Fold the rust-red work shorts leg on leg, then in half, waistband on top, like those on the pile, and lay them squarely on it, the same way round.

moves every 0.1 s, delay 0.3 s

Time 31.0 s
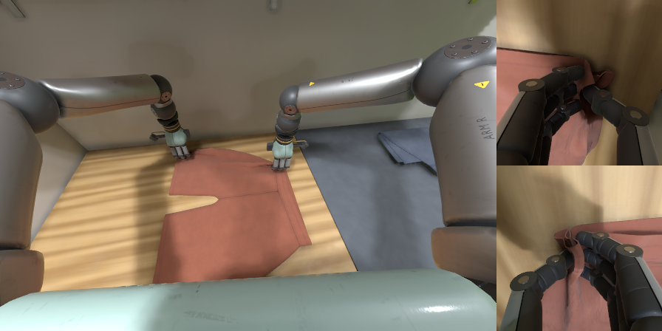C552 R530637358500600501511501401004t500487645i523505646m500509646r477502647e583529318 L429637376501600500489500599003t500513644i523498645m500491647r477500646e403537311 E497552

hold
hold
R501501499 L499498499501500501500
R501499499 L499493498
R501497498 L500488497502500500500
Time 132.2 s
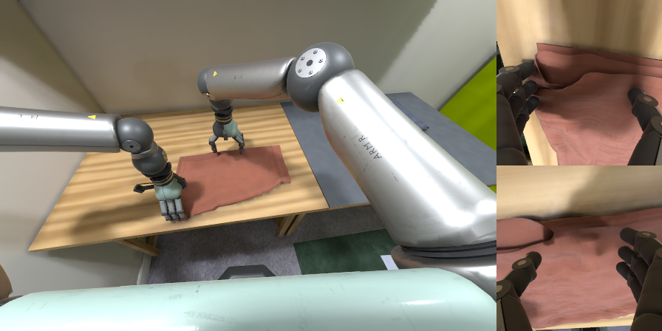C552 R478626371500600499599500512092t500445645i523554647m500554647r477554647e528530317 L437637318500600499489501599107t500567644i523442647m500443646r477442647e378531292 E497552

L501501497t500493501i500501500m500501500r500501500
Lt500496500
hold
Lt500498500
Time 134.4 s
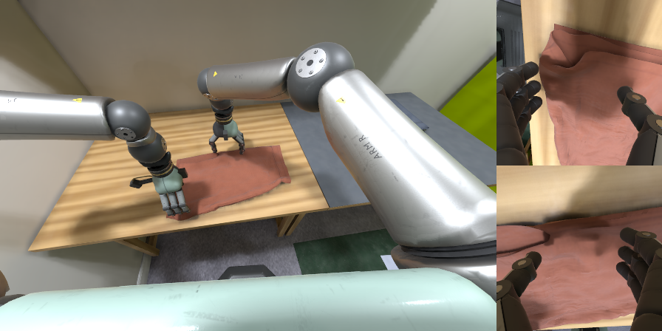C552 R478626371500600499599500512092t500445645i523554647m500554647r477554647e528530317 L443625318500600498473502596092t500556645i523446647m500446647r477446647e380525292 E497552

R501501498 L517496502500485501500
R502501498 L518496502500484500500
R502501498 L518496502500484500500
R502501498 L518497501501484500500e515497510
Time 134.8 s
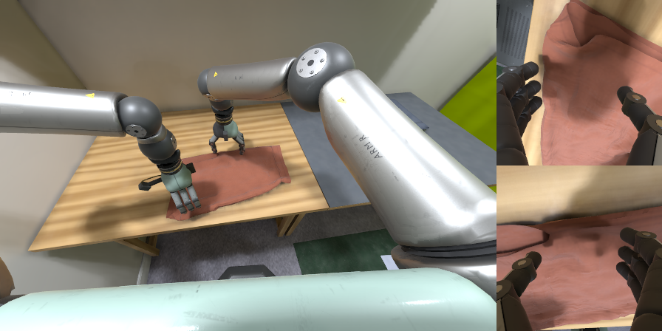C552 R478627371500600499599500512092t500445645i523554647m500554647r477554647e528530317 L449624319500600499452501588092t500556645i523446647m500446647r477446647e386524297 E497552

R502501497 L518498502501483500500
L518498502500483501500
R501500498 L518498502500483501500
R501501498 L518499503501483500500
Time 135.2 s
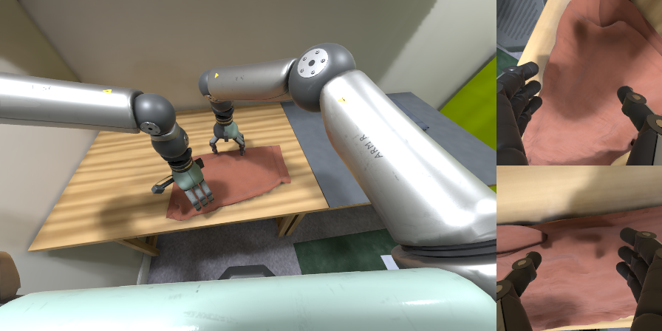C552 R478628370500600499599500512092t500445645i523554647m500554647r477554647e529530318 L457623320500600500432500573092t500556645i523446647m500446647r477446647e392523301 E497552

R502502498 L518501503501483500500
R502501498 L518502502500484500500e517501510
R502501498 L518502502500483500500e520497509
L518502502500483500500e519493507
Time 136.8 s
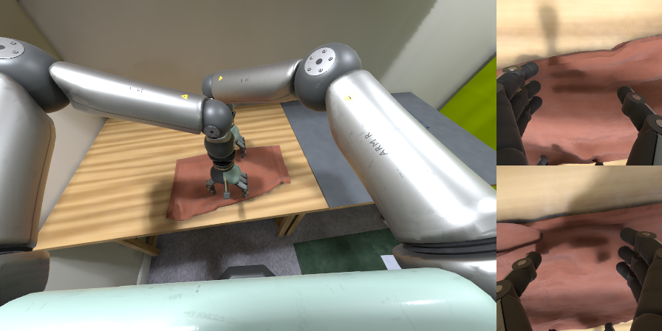C552 R479630369500600500599500512092t500445645i523554647m500554647r477554647e531531319 L483630325500600499400500490092t500556645i523446647m500446647r477446647e417528314 E497552

L500499499
L500500499
R500501499 L500501500
R500503498 L500503502
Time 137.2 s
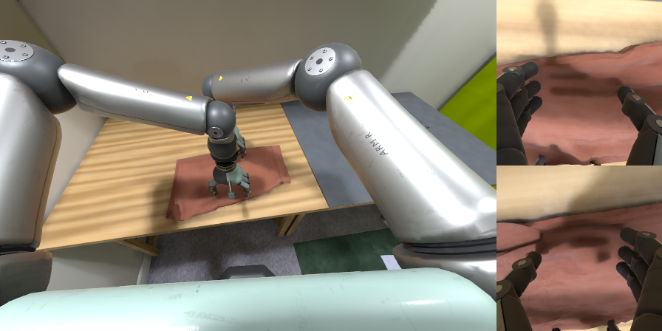C552 R479630369500600500599500512092t500445645i523554647m500554647r477554647e531531319 L484630325500600500401500489092t500556645i523446647m500446647r477446647e417528314 E497552

R501504498 L500504503
R501504498500501499500 L500504502
R501504498e497511501 L500504501
R501504498500500500500 L499504501
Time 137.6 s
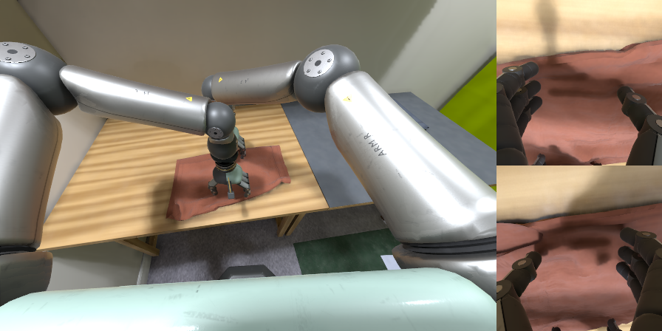C552 R479631369500600500599500512092t500445645i523554647m500554647r477554647e531532319 L484631326500600500401500489092t500556645i523446647m500446647r477446647e417529315 E497552

R501505499 L500505500
R501505499 L501505500
R501505498 L501505499
R501504498 L500505499
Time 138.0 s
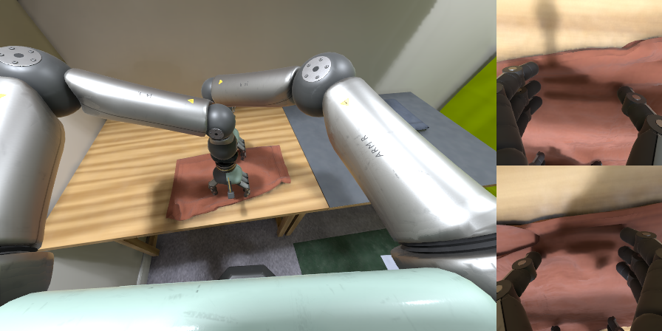C552 R479634368500600500599500511092t500445645i523554647m500554647r477554647e531534319 L483633327500600500401500489092t500556645i523446647m500446647r477446647e417531315 E497552

R501504498 L500504499e504501501
L501502499
R501501499 L501500499
hold
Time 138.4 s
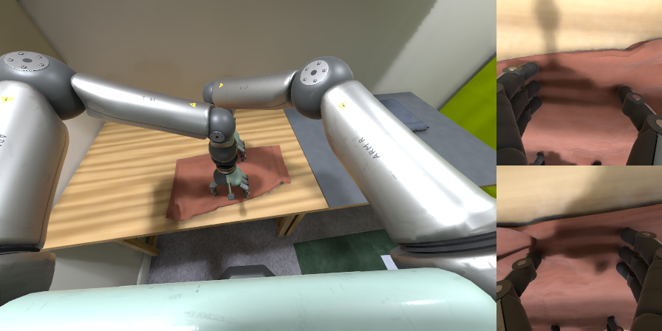C552 R479636368500600500599500511092t500445645i523554647m500554647r477554647e531536319 L483636327500600500401500489092t500556645i523446647m500446647r477446647e418532315 E497552

Lm500500499
hold
R501500499 L501501499
R501502499 L501502499
R501503499 L500503499
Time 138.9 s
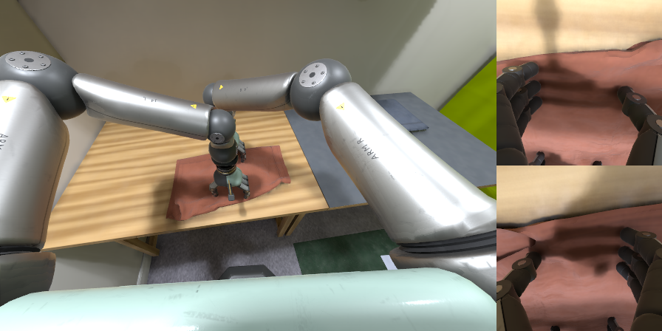C552 R479637368500600500599500511092t500445645i523554647m500554647r477554647e530536319 L483636327500600500401500489092t500556645i523446647m500446647r477446647e418532316 E497552

R501504499 L500503499
L500503499499500501500
hold
R501503499 Lm500500501
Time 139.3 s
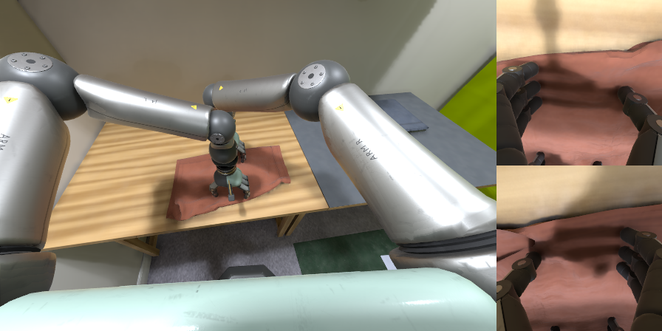C552 R479637369501600500599499511093t500444645i523554647m500555647r477554647e530537320 L483637327501600501401501489092t500556645i523446647m500446646r477446647e418533316 E497552

Rt500499499 Lt500499499i500500499
hold
Rm500499499
Rt500502500i500498500m500498500r500498500 Lt500498500i500502500m500501500r500502500
Rt500505500i500495500m500495500r500495500 Lt500495500i500506500m500504500r500505500
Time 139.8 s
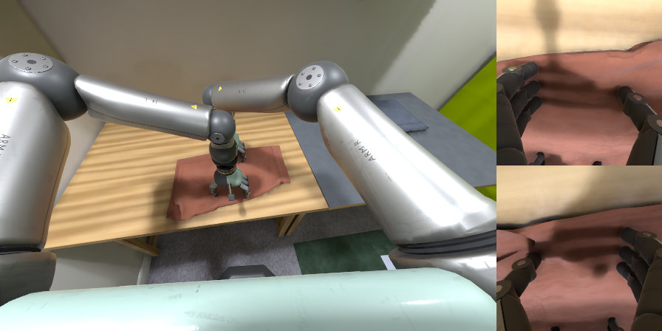C552 R479637369501600500599499511093t500444645i523554647m500555647r477554646e530537320 L483637327500600500401500489092t500556645i523446647m500446647r477446647e418533316 E497552

R501503499m500494500r500494500 Li500506501m500505500
Ri500495500m500494500 L500503499i500506500m500505500r500506500
Ri500494500m500494500r500494500 Lt500496500i500506500m500505500r500506500
Rt500503501m500494501r500494501 Lm500506500r500506500
Rt500504501i500494501m500494501r500494501 Lt500496501i500506501m500506501r500506501
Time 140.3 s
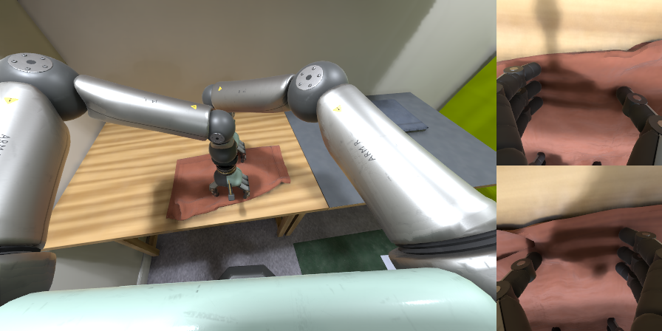C552 R479637369501600500599499511088t500446644i523552646m500552646r477552646e529537320 L483637327501600500401501489088t500553644i523450646m500448646r477448646e418533316 E497552

R500504498i500494501m500494501r500494501 Lt500496501i500506501m500506501r500507501
Rt500505500i500494500 L499504498i500505500m500506500
R499503498m500495500r500495500 Lt500496500i500505500
Rt500505500i500495500m500495500r500495500 Lt500495500i500505500m500505500r500505500
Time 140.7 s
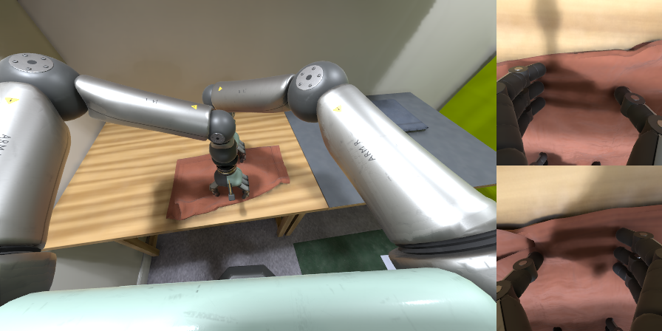C552 R479637369501600500599499511083t500448645i523549646m500548646r477548646e529537320 L483637327501600500401501489082t500551645i523455647m500451646r477451646e418533316 E497552

Rt500505500i500495500m500495500r500495500 L498503499i500505500m500506500r500505500
Ri500495500m500495500r500495500 Lt500495500i500505500r500506500
Rt500505500i500495500m500495500r500495500 Lt500495500i500505500m500506501
Ri500495500m500495500r500494500 Li500505500m500506501r500506501
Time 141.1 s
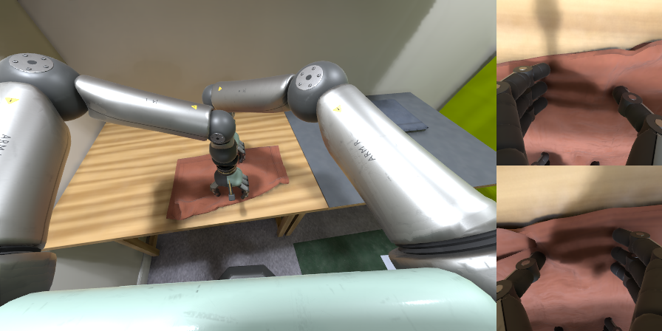C552 R479637369501600500599499511077t500450645i523545646m500545646r477546646e529537320 L484637327501600500401501489076t500549645i523460647m500455646r477454646e418533316 E497552

Rt500504500i500495500m500495500 L499504498t500495500i500505500
Rt500505500i500495500m500495500r500495500 L499504498t500495500i500505500m500505500r500505500
Rt500505500i500495500m500495500r500495500 Lt500495500i500505500m500505500r500505500
R500504499t500505500i500495500m500495500 L498503498t500495500i500505500m500505500r500505500
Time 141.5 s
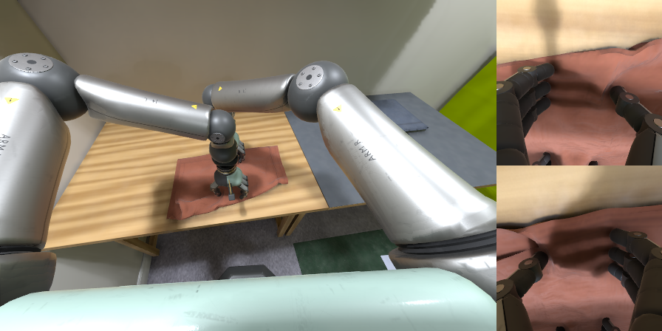C552 R479637369501600500599499511070t500454645i523542646m500542646r477542646e529537320 L484637327501600500401501489069t500546645i523464647m500459647r477458646e418533316 E497552

Rt500505500i500495500m500495500r500495500 Lt500495500i500505499m500505500r500505500
Rt500505501i500495501m500495501r500495501 L499504499t500495500i500506499m500505500r500505500
R499503498 Lt500495500i500505500m500505500r500505500
Rt500505500i500495500m500495500r500495500 Lt500495500i500505500m500505500
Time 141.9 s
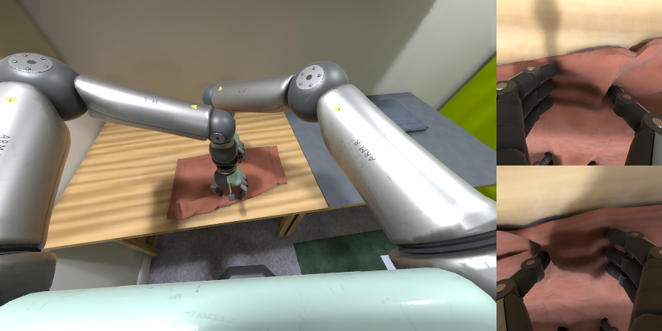C552 R479637369501600500599499511064t500457645i523540646m500539646r477540646e529537320 L483637327501600500401501489062t500542645i523468647m500462646r477461646e418533316 E497552

Rt500505500i500495500m500495500r500495500 Lt500495500i500504500m500505500r500505500
Rt500505500i500495500m500495500r500495500 L499503498t500495500i500505500m500505500
Rt500505500i500495500m500495500r500495500 Lt500495500i500505500r500505500
Rt500505500i500495500m500495500r500495500 Lt500495500i500505500m500505500
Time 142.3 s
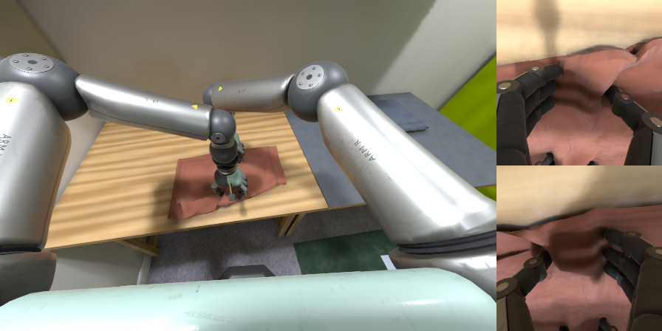C552 R479637369501600500599499511058t500460645i523537647m500535646r477537646e529537320 L483637327501600500401501489057t500540645i523473647m500465646r477463646e418533316 E497552

R500503499t500505500i500495500m500495500r500495500 Lt500495500i500505500r500504500
Rt500505500i500495500m500495500r500495500 Lt500495500i500505500m500504501r500504501
Rt500506499i500495500m500495500r500495500 Lt500495500i500505500m500504501r500504501
Ri500495500m500495500r500495500 L499504499t500495500i500505500m500505501r500504501
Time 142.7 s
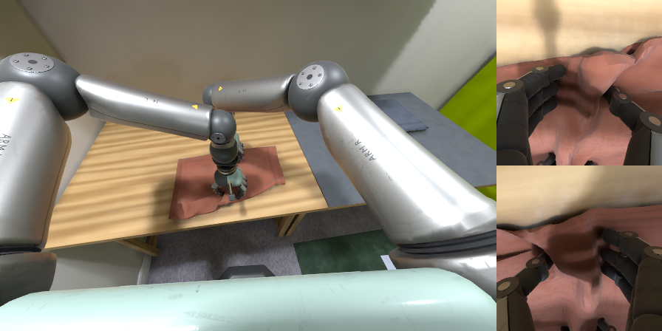C552 R479637369501600500599499511052t500463645i523533647m500532647r477533646e530537320 L483637327500600500401500489050t500537645i523477647m500469646r477467646e418533316 E497552

Rt500506500i500495500m500495500r500495500 Lt500495500i500506500m500505500r500505500
Ri500495500m500495500r500495500 L498503499t500494500i500506500m500506500r500505500
Rt500505500i500495500m500495500r500495500 Li500506500m500506500r500505500
Rt500505500i500495500m500495500r500495500 L499504498t500494500i500506500m500506500r500505500
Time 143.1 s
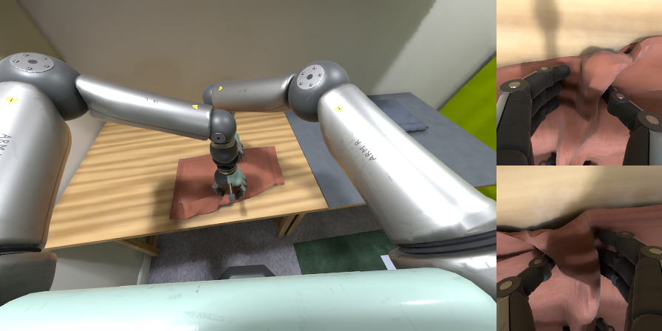C552 R479637369501600500599499511043t500467645i523530647m500528647r477529646e530537320 L484637327500600500401500489044t500534645i523482647m500472647r477470647e418533316 E497552

R500504498t500506500i500495500m500495500r500495500 Lt500494500i500507500m500506500r500505500
Rt500506500i500495500m500495500r500495500 Lt500494500i500507500m500506500r500505500
R500503499t500506500i500495500m500495500r500495500 L499503499t500494499i500507499m500506499r500505500
Rt500506500i500495500m500495500r500495500 Lt500493499i500507499m500506499r500505500
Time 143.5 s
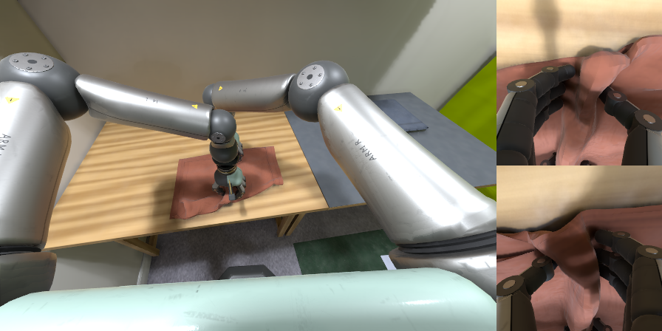C552 R479637369501600500599499511036t500470645i523526647m500524647r477526646e530537320 L483637327500600500401500489036t500531645i523487647m500477647r477474647e418533316 E497552

Rt500506499i500495500m500495500r500495500 Li500507499m500506500r500505500
Rt500506499i500495500m500495500r500495500 Lt500494500r500505500
Rt500506500i500495500m500495500r500496500 Lt500494500i500506500m500505500r500505500
Ri500495500m500495500r500496500 Lt500499500m500506500r500505500
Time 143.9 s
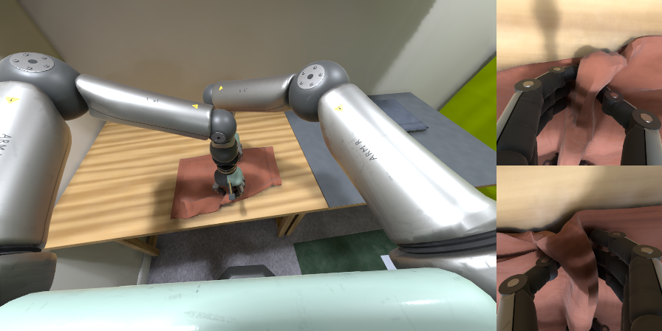C552 R479637369500600500599500511026t500475645i523521647m500519647r477520646e530537320 L483637327500600500401500489024t500526645i523494647m500484646r477480646e418533316 E497552

R500504498t500505500i500495500m500495500r500496500 L499504498r500505500
Rt500506499i500495500m500495500r500495500 Lt500500499m500506499r500505500
Rt500502499i500494500m500495500r500495500 L499503498m500506499r500505500
R500503499i500494499m500495500r500495500 Lm500506500r500505500
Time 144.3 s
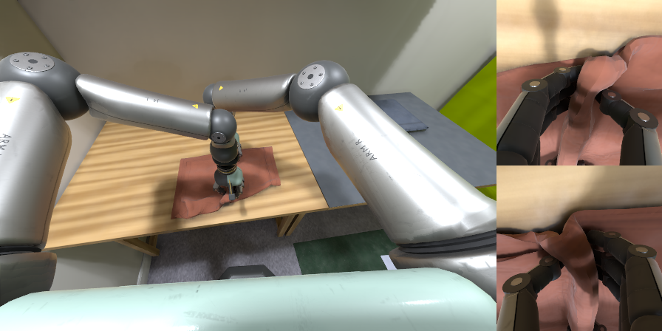C552 R479637369500600500599500511018t500479646i523516647m500514647r477516646e530537320 L483637327500600500401500489019t500525646i523499647m500488647r477485647e418533316 E497552

Ri500494500m500495500r500495500 Lm500506500r500505500
Ri500494500m500494500r500495500 L499504499t500499500m500506500r500505500
Rt500501500i500494500m500494500r500495500 Lm500507499r500505500
R500504498t500501500i500493499m500494500r500495500 Lm500502499r500505500
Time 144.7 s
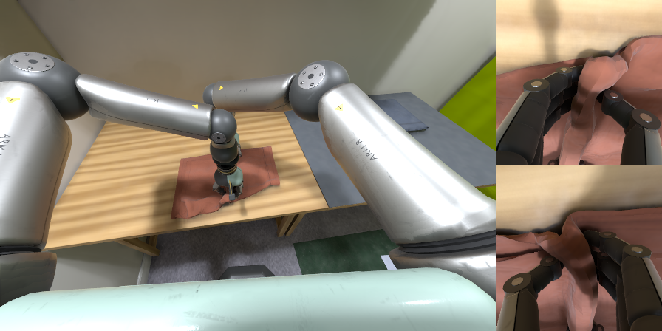C552 R479637369500600500599500511012t500479645i523512647m500509647r477512647e530537320 L483637327500600500401500489016t500526645i523500647m500492647r477490647e418532316 E497552

Ri500493499m500493499r500494500 L498504498r500506500
Ri500493499r500494500 Lr500506500
R499503498i500493499m500498499r500494499 Lr500504499
Rt500506498i500497498m500496498r500497498 Lt500490497i500504498m500506498r500505498
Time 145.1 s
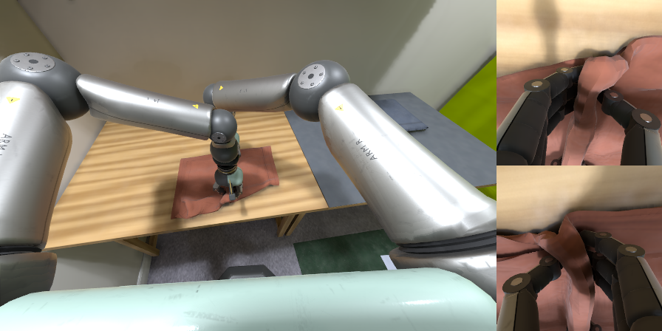C552 R479637369500600500599500511009t500478645i523507647m500505648r477507647e530537320 L484637327500600500401500489015t500527645i523500647m500494647r477494647e418533316 E497552

Rt500515495i500494497m500491496r500493497 L498503498t500481493i500509495m500511495r500508495
R499504498t500523491i500490495m500487494r500490495 L498503498t500475490i500512494m500514494r500511494
Rt500524490i500489495m500486494r500489495
Rt500522490 L499504499i500509495
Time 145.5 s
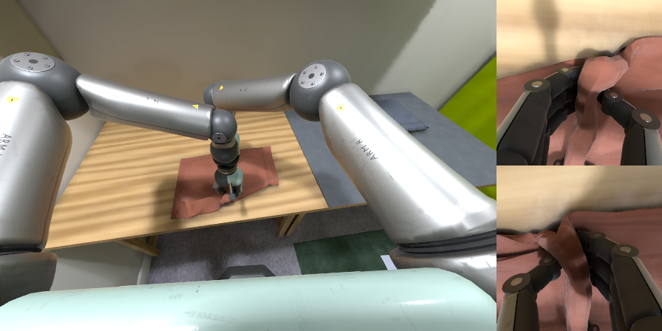C552 R479637369500600500599500511006t500480645i523503646m500504647r477503646e530537320 L484637327500600500401500489010t500523644i523502646m500496647r477497646e418532316 E497552

R500503499 L499504499m500513494r500509496
hold
R500504499m500485493 L499503499500500500500
hold
hold
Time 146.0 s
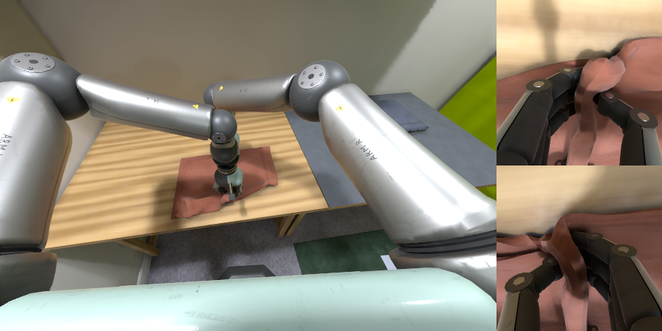C552 R479637369500600500599500511004t500483644i523500645m500504647r477501645e530537320 L483637327500600500401500489006t500520643i523504645m500496646r477500645e418533316 E497552

L499504499
hold
hold
hold
L499503499
hold
hold
hold
R500503499 L499504499
hold
hold
hold
R500504499 L499503499
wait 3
L499504499
hold
R500503499
L499503499
R500504499
hold
hold
R500502499 L499502499
R500497499e498498500 L499497498e500497500
R500489499e498490500 L499489498e500489500
R501480498e498483500 L500480499e499482500
R501472498e498478499 L501473498e499477500
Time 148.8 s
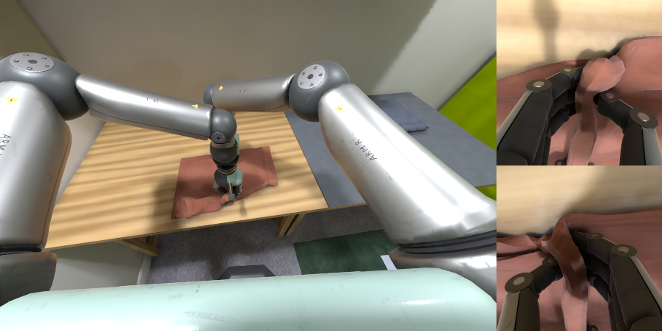C552 R479637369500600500599500511004t500483644i523499645m500504647r477501645e530537320 L483637327500600500401500489005t500520643i523504645m500497646r477500645e418532316 E497552

R501474498e497480499 L501475497e500478500
R501478499r500492496e497482499 L501479499e500481500
R501483499e497486500 L501482500e500484500
R501483499e497486500 L501483499e501484501
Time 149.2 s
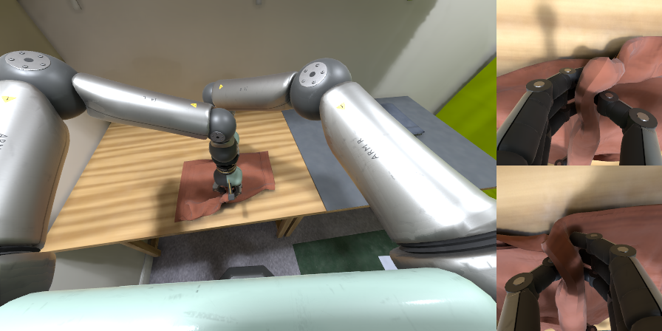C552 R478636368500600500599500511004t500483644i523499645m500504647r477500645e530536319 L483635327500600500401500489005t500520643i523504645m500496646r477501645e418532315 E497552

R501481499e497484500 L501480499e501481501
R501477499e497481499 L501477498e500479500
R501480498e497484499 L501480498e500482500
R501482498e497486500 L500483499e500485501
